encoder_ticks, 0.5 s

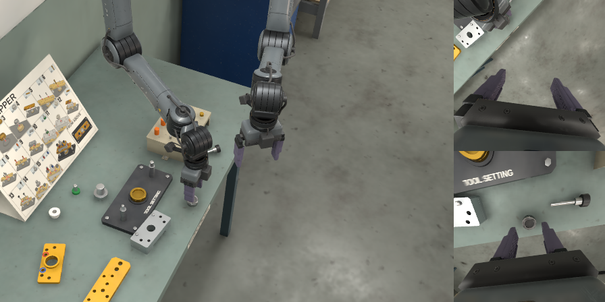R joints -3 0 -24 83 5 -80 -32, 370 -98 59, 0 0 -100, -77 63 0, 50. L joints 20 -8 -27 90 6 -112 22, 489 29 294, 0 0 -100, 0 100 0, 94. Torso joints 711. Base. Camera 1497 -491 1461, -64 28 -72, 31 95 8
2010,2051,1779,2990,2101,1143,1688,50,2275,1959,1744,3074,2117,779,2299,94,711,0,0,2048

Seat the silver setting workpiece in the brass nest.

2026,2041,1785,2918,2095,1196,1688,50,2275,1959,1744,3074,2117,779,2299,94,711,0,0,2048
